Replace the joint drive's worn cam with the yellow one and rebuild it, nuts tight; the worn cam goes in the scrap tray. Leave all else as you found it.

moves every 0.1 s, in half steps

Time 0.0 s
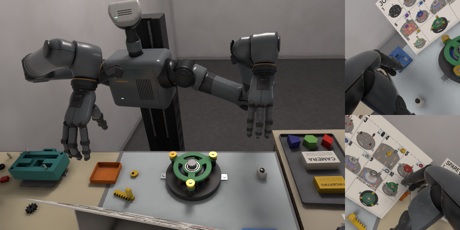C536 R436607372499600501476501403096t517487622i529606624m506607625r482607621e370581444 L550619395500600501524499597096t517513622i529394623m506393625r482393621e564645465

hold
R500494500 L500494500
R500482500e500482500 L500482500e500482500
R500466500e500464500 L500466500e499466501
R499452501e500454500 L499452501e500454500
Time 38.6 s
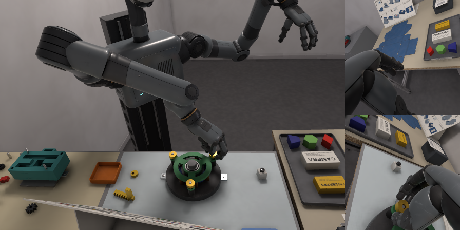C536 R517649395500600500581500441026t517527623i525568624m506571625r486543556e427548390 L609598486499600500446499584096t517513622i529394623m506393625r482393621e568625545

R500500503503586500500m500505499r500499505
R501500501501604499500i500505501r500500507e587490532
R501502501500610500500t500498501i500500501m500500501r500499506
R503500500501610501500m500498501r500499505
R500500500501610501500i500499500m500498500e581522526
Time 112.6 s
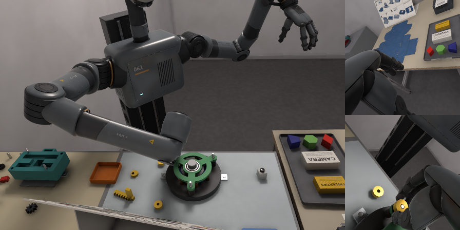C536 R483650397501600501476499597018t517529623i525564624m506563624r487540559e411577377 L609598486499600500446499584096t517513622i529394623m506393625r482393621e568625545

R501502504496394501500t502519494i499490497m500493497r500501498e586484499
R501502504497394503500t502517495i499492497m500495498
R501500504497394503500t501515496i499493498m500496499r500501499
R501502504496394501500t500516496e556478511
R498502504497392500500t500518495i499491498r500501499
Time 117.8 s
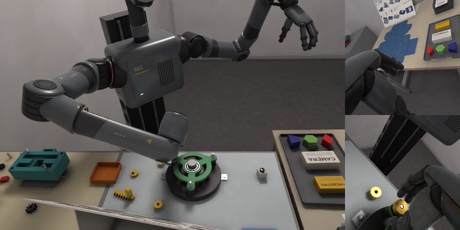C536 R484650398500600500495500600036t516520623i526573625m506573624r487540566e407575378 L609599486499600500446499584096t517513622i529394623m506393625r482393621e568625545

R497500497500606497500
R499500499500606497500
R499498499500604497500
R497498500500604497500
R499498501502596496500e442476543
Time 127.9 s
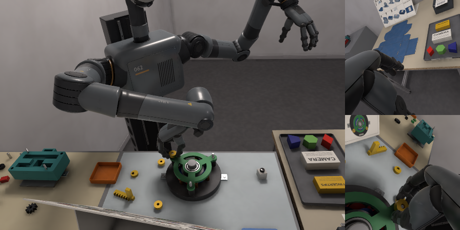C536 R484650397501600500400501496017t519529623i525564624m506563623r487541559e432571379 L609599485499600501446499584096t517513622i529394623m506393625r482393621e568625545

R495498510499394501500t499519494m500493497r500501498e512448522
R495498510499394501500t498518494i499492497r500501499e497458517
R497498508499394501500t498517494r500501499e476464509
R495498507499392501500t498518494i499491497m500492497r500501499e461470508
R494498508499392499500t499523491i499488496m500488495e442474508
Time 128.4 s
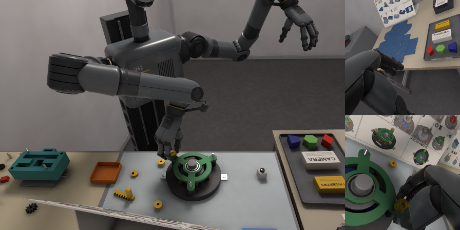C536 R484650397500600500448500415018t518531623i525565624m506564624r486542557e429560383 L609599486499600500446499584096t517513622i529394623m506393625r482393621e568625545

R494498505499394499500t500526490i499486496m500486494e422478507
R494498505500394500500t501526490e405484509
R494498503500394500500i499485495m500485493e385494514
R494498503499394499500i499486495
R494498503499396499500t502524491i499487496m500486494
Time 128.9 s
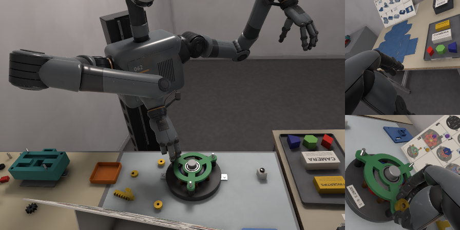C536 R484650398500600500542500409017t516531623i525565624m506565624r486543556e403558386 L609599486499600500446499584096t517513622i529394623m506393625r482393621e568625545

R496498501499402499500t502522492i499488497m500487495
R496496501499436499500t502521493i499489497
R497496500500474497500t502520493
Rt502518494i499489496m500488495
Rt502517494i499490496
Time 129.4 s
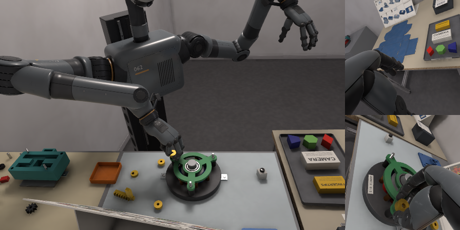C536 R483649398500600500579500439017t516531623i525565624m506565624r486543556e386562391 L609599486499600500446499584096t517513622i529394623m506393625r482393621e568625545

Rt502515496i500493498m500492497
Rt501511497i500494499m500494498
Rm500492497
Ri499493498
Rt501510497m500492497
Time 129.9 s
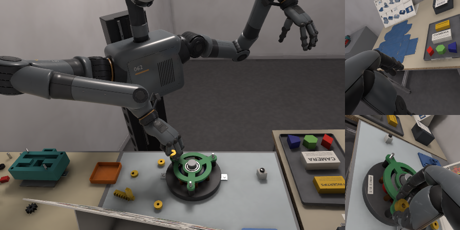C536 R483649398500600500579500439018t516530623i525565624m506565625r486543556e386562391 L609599486499600500446499584096t517513622i529394623m506393625r482393621e568625545

R499492501i500494498m500493497
R499482501
R499476501t501511497i500493498m500492497
R499476501t501513496m500491497
R500484500t501515496i499492498
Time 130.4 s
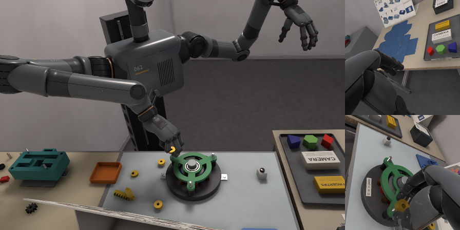C536 R483645398500600500579500439018t517530623i525565624m506565624r486543556e384561392 L609598486499600500446499584096t517513622i529394623m506393625r482393621e568625545

hold
hold
Rt502514496i500493498
R499498501500504500500t502511497i500496499m500495498
R499492501500526500500t501509498i500497499m500496499e523482495
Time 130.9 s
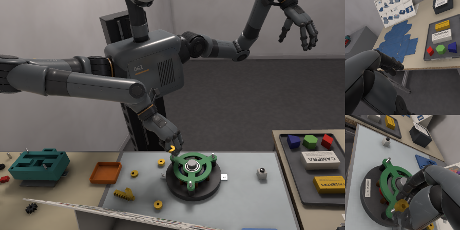C536 R483644398500600500578500438018t517530623i525564624m506565624r486543556e384561393 L609598486499600500446499584096t517513622i529394623m506393625r482393621e568625545

R500488500500554500500t501507498i500498499m500497499e553468486
R493490495501580501500t501506499i500497499e577464480
R486494491501598501500t500505499e594466478
R479496486500606500500i500497499e597476481
R474498483500608500500t500504499e588486484
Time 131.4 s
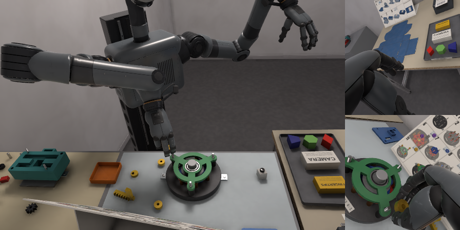C536 R480642396501600500515500401020t517529623i525565624m506565625r486543556e403553388 L609599486499600500446499584096t517513622i529394623m506393625r482393621e568625545

R472500482501606501500i500498500e577496486
R472502482501606501500e564506487
R472502482501608501500m500497499r500500501e546514488
R472500482501608501500e530518488
R472500482501608501500
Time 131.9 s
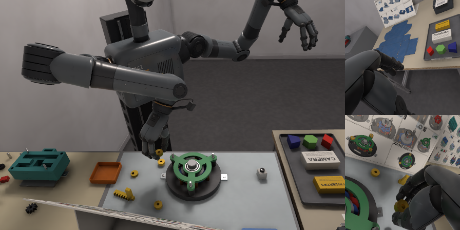C536 R473642391501600500425501433020t517529623i525565624m506565625r486543557e417555385 L609599486499600500446499584096t517513622i529394623m506393625r482393621e568625545

R471502480501606501500
R471502480501606501500t501504499
R472500482500606500500e473520492
R472506482501606499500e466518496
R474514483501604499500
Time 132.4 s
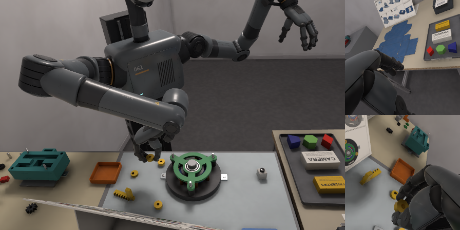C536 R466642386500600499404500526020t517528623i525565624m506565625r486543557e412561382 L609599486499600500446499584096t517513622i529394623m506393625r482393621e568625545

R479542486501596499500
R488572490500584500500
R493580493500564500500
R497572497501542499500
R500558500501522499500
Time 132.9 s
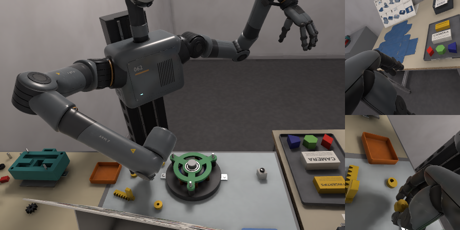C536 R462659384499600500442500582020t517528623i525565624m506565624r486543557e406571380 L609598486499600500446499584096t517513622i529394623m506393625r482393621e568625545

R500546500e510514493
R500526500499500499500
R501508501
hold
hold
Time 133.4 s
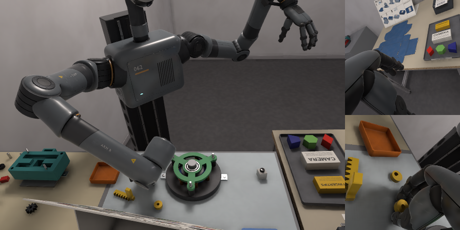C536 R462664384500600500445500584020t517528623i525565624m506564624r486543557e407573379 L609598486499600500446499584096t517513622i529394623m506393625r482393621e568625545

R500502500t500503499i500500499m500499499
R500498500t500501500i500499500m500499500
Rt500499500i500501500m500501500
Rm500501500
Rt500498500i500502500m500502500
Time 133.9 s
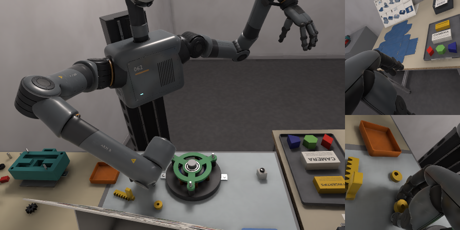C536 R463664384500600500445500584023t517527623i525566624m506566624r486543557e407573379 L609598486499600500446499584096t517513622i529394623m506393625r482393621e568625545

R500496500t500498500i500503500m500503500
R500484500t500495500i500505500m500506500r500500501
R500472500t500495500i500505500m500506500r500499504
R499478501r500498506
Rr500498507
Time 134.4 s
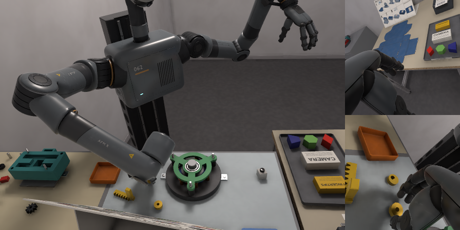C536 R462660384500600500445500584034t517521623i526572624m506573625r487541562e406571379 L609598486499600500446499584096t517513622i529394623m506393625r482393621e568625545

Ri500501500
R501500499r500500503
R501496499t500497500i500503500m500502500r500500502
R500474500500502500500
R501450501500506500500
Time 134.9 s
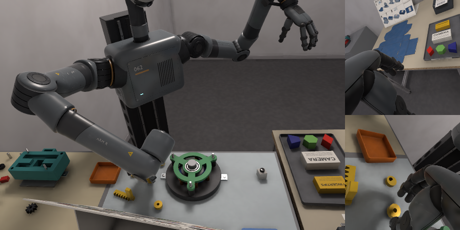C536 R463656384500600500446500584039t517519623i526575624m506575625r487540567e405571380 L609599486499600500446499584096t517513622i529394623m506393625r482393621e568625545

R511432503500512500500
R524426502500518500500
R548442502500530500500
R573462503501540499500e534490496
R589482502501546499500e547496492
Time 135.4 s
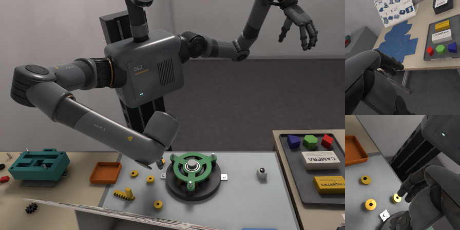C536 R475642385500600500470500595040t517518623i526575624m506575625r487540567e406566381 L609598486499600500446499584096t517513622i529394623m506393625r482393621e568625545

R595494502501548499500e551504491
R593500504501548499500
R589500502500544497500
R572500501500536497500
R551500502499528499500
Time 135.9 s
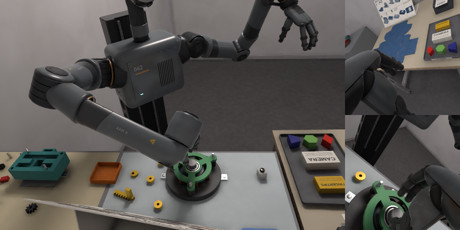C536 R497641386499600500508500600040t517518623i526575624m506575625r487540567e418568379 L609599486499600500446499584096t517513622i529394623m506393625r482393621e568625545

R528502501499516499500
hold
hold
hold
R497518500
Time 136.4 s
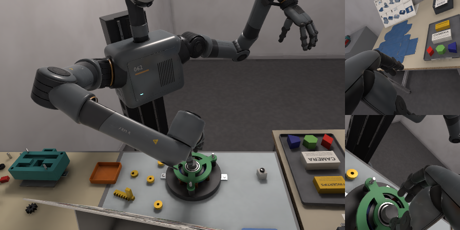C536 R499642386500600499512501599040t517518623i526575624m506575625r487540567e420568379 L609598486499600500446499584096t517513622i529394623m506393625r482393621e568625545

R496534498
R496542498
R499538499
R500524500
hold
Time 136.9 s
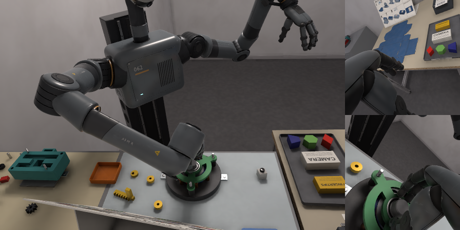C536 R499650386500600500512500599040t517518623i526575624m506575624r487540567e421572378 L609598486499600500446499584096t517513622i529394623m506393625r482393621e568625545

Ri500500501
hold
Rt500503500i500499500m500497500
Rt500509500i499494500m500492500
Rt500505500i500495500m500495500
Rt500510498i499493499m500496499r500500499
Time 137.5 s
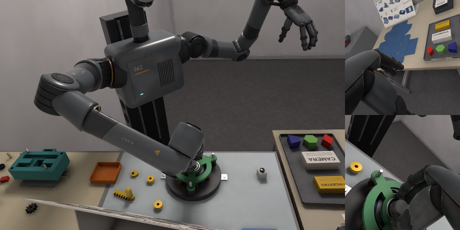C536 R499650386500600500512500599029t517524623i526571625m506569625r487540567e421572378 L609598486499600500446499584096t517513622i529394623m506393625r482393621e568625545

Rt502524493i499486497m500489496r500500497
Rt504538484i498479493m500482492
Rt505538483i498480494m500482492r500500497
Rt505538482i498480493m500480492r500500497
Rt504532486i499483494m500483493r500500497
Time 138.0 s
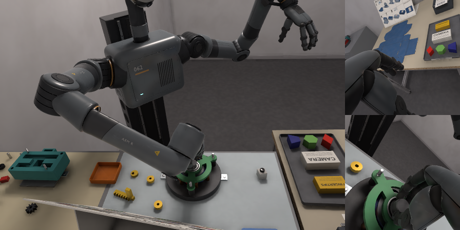C536 R499650386500600500512500599020t517530622i525566624m506567624r487541563e421572378 L609598486499600500446499584096t517513622i529394623m506393625r482393621e568625545

Rt504530488i499484495m500485494r500500497
Rt504531487m500484494r500500497
Rt503525491i499487496m500487495
R500498500t503520493i499490497m500490496r500501497
R499484501t502518494
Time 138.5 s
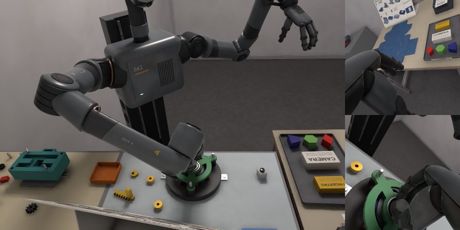C536 R499650386500600500512500599021t517529623i525566624m506567624r487541558e421572378 L609598486499600500446499584096t517513622i529394623m506393625r482393621e568625545

R499470501i499491498m500491497
R501460501t502521493i499489497m500490496r500501499
R501460501t503524491i499488496m500488495
R500472500t503527490i499486496m500486495
Rt503528489i499485495m500486494r500501500
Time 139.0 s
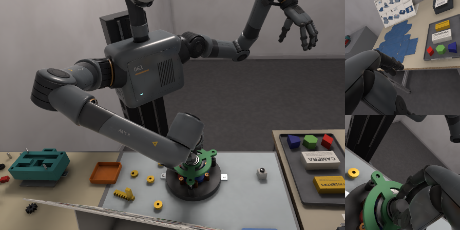C536 R499643386500600499512501599021t517529623i525566624m506567624r486542556e419569379 L609598486499600500446499584096t517513622i529394623m506393625r482393621e568625545

Rt503529489m500485494
Rt504528489
R500492503
R503470500500506500500t504526490i499486496m500486494e497484506
R512450492501514499500e497476508
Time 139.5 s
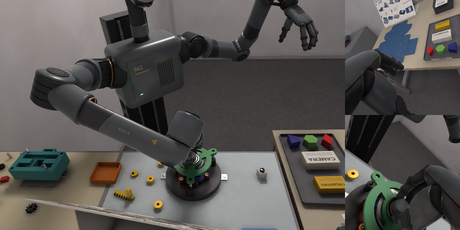C536 R499640386500600500514500599021t517529623i525566624m506567624r486543556e419568379 L609598486499600500446499584096t517513622i529394623m506393625r482393621e568625545

R535450476501528499500t503525491i499487496m500487495
R558462460500540500500
R574480448500548500500t503524491
R581492444500550500500t503523492i499488496m500488495
R581496444501550499500
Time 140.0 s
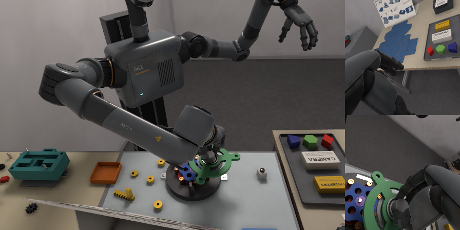C536 R515633375499600500548500588021t517529623i525566624m506567624r486543556e427567380 L609599486499600500446499584096t517513622i529394623m506393625r482393621e568625545

R580498442500550497500
R579504444499550499500
R574516448499548499500
R554544461499536499500
R529570478497524497500
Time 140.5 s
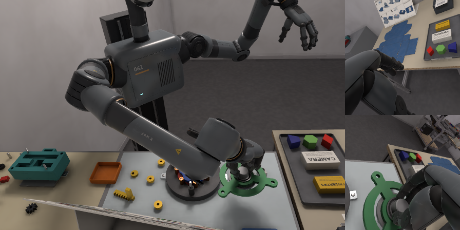C536 R535637362499600501580500560021t517529623i525566624m506567624r486543556e440574381 L609599486499600500446499584096t517513622i529394623m506393625r482393621e568625545

R510576490497514497500
R500568497499508499500t503524491m500487495
R497554500e506518497
R499540501e504514499
R500518503
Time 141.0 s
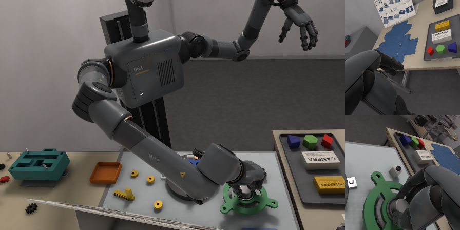C536 R536654361500600501584500554021t517529623i525566624m506567624r486543556e442581379 L609599486499600500446499584096t517513622i529394623m506393625r482393621e568625545

R499504501
hold
hold
hold
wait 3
R501496501
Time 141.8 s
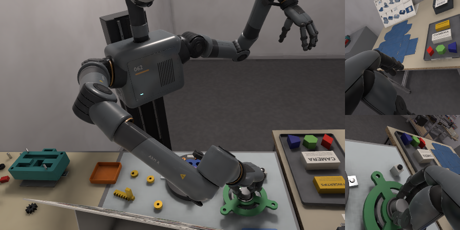C536 R536655361500600500584500554021t517529623i525566624m506567624r486543556e442582379 L609599486499600500446499584096t517513622i529394623m506393625r482393621e568625545

hold
hold
R499496501
R499498501t501513497i500494499m500493498
Rt501500500i500499500m500499500
Rt500499500i500501500m500501500
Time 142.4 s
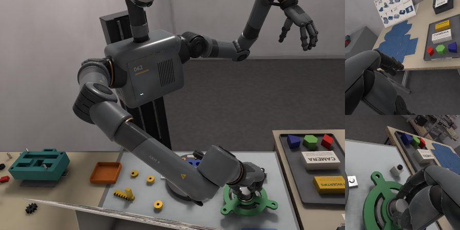C536 R537656361500600500584500554023t517528623i525567625m506568625r486543556e442582379 L609599486499600500446499584096t517513622i529394623m506393625r482393621e568625545

Rt500499500i500502500m500502500
Rt500499500i500502500
Rt500498500i500503500m500503500
Rt500490500i501508500m500508500r500498504
Rm500507500r500497506
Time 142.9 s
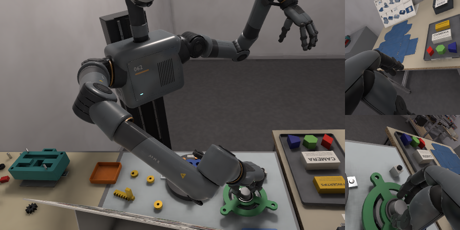C536 R537655361500600500584500554032t517523623i526572625m506572625r486543557e442582379 L609598486499600500446499584096t517513622i529394623m506393625r482393621e568625545

Rr500498507
Rt500498500r500499506
hold
hold
Rr500500501
Rr500500501
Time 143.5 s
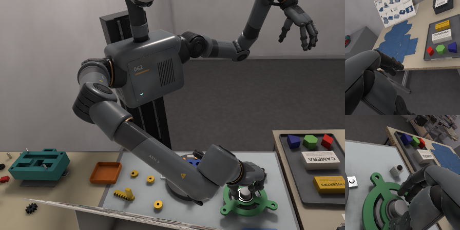C536 R537655361500600500584500554043t517517623i526577625m506577625r487540566e442582379 L609599486499600500446499584096t517513622i529394623m506393625r482393621e568625545

R500488500
R500466500
R500450500
R499444501
R499456501
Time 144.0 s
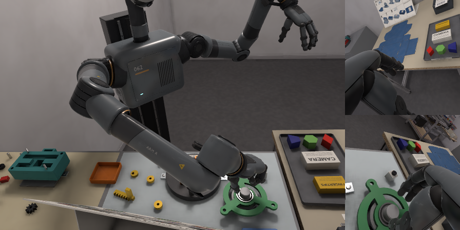C536 R536646361500600500584500554043t517517623i526577625m506577625r487540567e441577380 L609598486499600500446499584096t517513622i529394623m506393625r482393621e568625545

R500478500
hold
hold
hold
hold
Rt500491500i501508500m500493500r500496503
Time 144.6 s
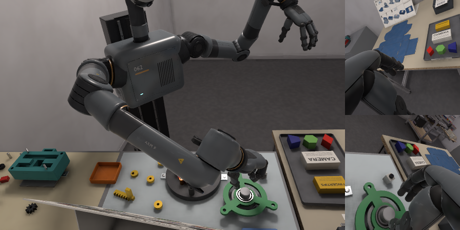C536 R537643361500600500584500554044t517516623i526577625m506577625r487540567e441576380 L609598486499600500446499584096t517513622i529394623m506393625r482393621e568625545

Rt501481501i501514500m500490501r500501508
Ri501513500m500483494r500503510
Rt500485500i501509500m500483493r500503510
Rt499490498i501506500m500484492r500504510
Rt499493499i500505501m500485491r500505510
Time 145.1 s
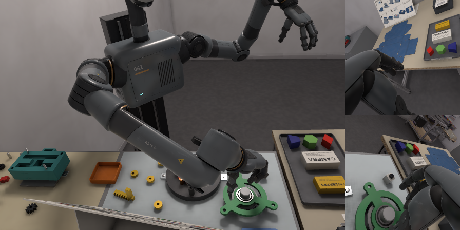C536 R537644361500600500584500554064t517493623i528594625m506553617r487542582e441576380 L609598486499600500446499584096t517513622i529394623m506393625r482393621e568625545

Ri500504500m500486490r500506510
Ri500505500m500487489r500507510
Ri501507499m500488488r499508509
Rm500489487r499509509
Ri501507498m500491487r499510508
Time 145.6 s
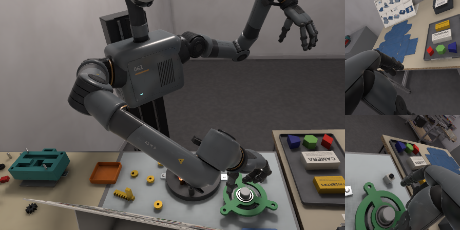C536 R537644361500600500584500554061t517490623i529603624m506532598r486554598e441576380 L609598486499600500446499584096t517513622i529394623m506393625r482393621e568625545

Ri501506498m500493488r499511508
R496498501m500496490r499512507
R478492515m500499492r499513506
R458486531501500501500m500501494r499512505
R436488548503502503500m500502495r499509504
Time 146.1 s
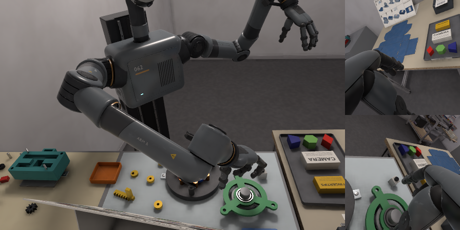C536 R530642366499600500584500554061t517490623i529608622m506528583r485573608e435572380 L609599486499600500446499584096t517513622i529394623m506393625r482393621e568625545

R421496559506502503500m500502495r500506504
R414500563m500502495r500505504
R416502562504500504500m500502495r500504503
R416502562504500504500m500502495r500504503e420472517
R418504562506500503500m500502495r500505503e423478520
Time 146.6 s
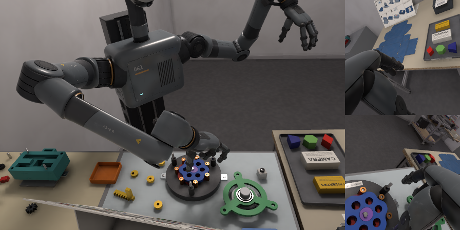C536 R507642382497600503585501553063t517490623i529608622m506531575r484581614e412564381 L609598486499600500446499584096t517513622i529394623m506393625r482393621e568625545

R436514548506500503500m500503496r500505503
R458524531m500503496r500505503
R480520513503500503500m500503496r500505502
Rm500503496r500505502
Rm500503496r500505502
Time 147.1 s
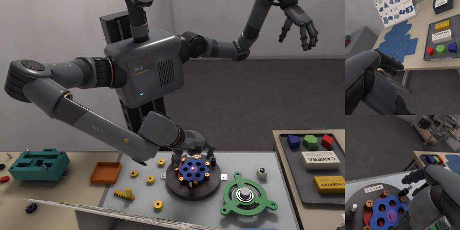C536 R499645388496600505585501553065t517490623i529608622m506536568r484590618e403563383 L609599486499600500446499584096t517513622i529394623m506393625r482393621e568625545

Rm500504497r500505502
Rm500503497r500504502
R500500500m500502498r500505501
Rr500506501
Rr499506501
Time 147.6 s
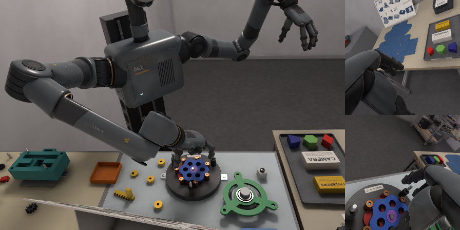C536 R499645388496600506585501553067t517490623i529608622m506540565r483598621e403563383 L609598486499600500446499584096t517513622i529394623m506393625r482393621e568625545

Rr499506501
Rr500505500
hold
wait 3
R499516501
R499534501
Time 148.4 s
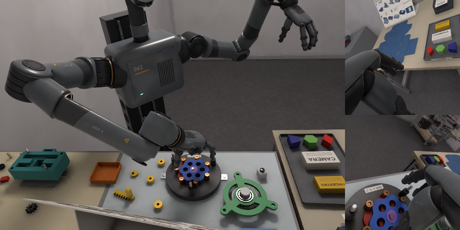C536 R499646388496600505585501553067t517490623i529609622m506540565r482604621e403564383 L609598486499600500446499584096t517513622i529394623m506393625r482393621e568625545

R499542501
R501540499
R500540500
R500536500
R500520500
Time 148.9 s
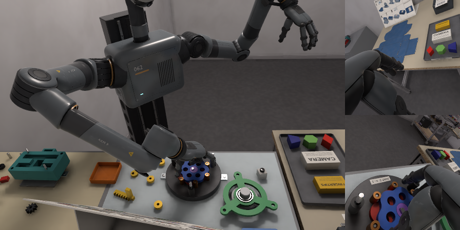C536 R499657388496600506585501553067t517490623i529608622m506540565r482604621e406569380 L609598486499600500446499584096t517513622i529394623m506393625r482393621e568625545

R500506500
hold
R499500501
Rt499505501i500495502r500496501
Rt498511502i500496501r501492502
Rt497521503i499492503r501492502
Rt495521501i499492502r501492501
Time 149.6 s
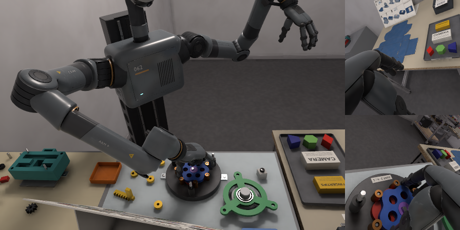C536 R499658388496600506585501553056t515499624i529602625m506540565r483598623e406569380 L609598486499600500446499584096t517513622i529394623m506393625r482393621e568625545

Rt495521500i499492502r501492501
Rt495521500i499492502
Rt497521500i499492502
Rt500521500
Rt503520501
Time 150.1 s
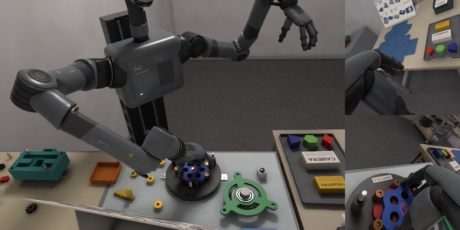C536 R499658388495600506585501553053t510501624i529601625m506540565r483598623e406569380 L609598486499600500446499584096t517513622i529394623m506393625r482393621e568625545

Rt505520501
Rt507520501
hold
hold
hold
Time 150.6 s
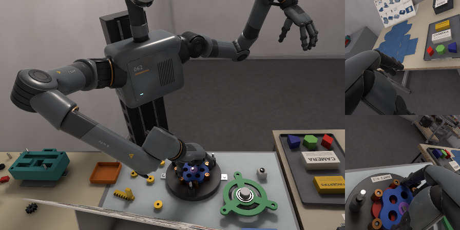C536 R499658388496600505585501553053t515501624i529601625m506540565r483597623e406569380 L609598486499600500446499584096t517513622i529394623m506393625r482393621e568625545

R499500501
R497498500
R497494500
R500488500
R500484500
